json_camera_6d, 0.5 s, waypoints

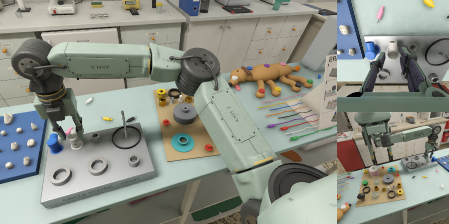R -297 64 565, -6 72 69, 95 -18 26, 38. Base. Camera 558, 5 -72 -69
{"arm": {"position": [-0.297, 0.064, 0.565], "rotation": [-0.311, -0.673, 0.671, 0.949, -0.177, 0.262], "gripper": 0.038}, "base": [0.000, 0.000, 0.000]}

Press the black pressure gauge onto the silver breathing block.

{"arm": {"position": [-0.239, 0.008, 0.579], "rotation": [-0.463, -0.631, 0.622, 0.885, -0.287, 0.368], "gripper": 0.034}, "base": [0.000, 0.000, 0.000]}
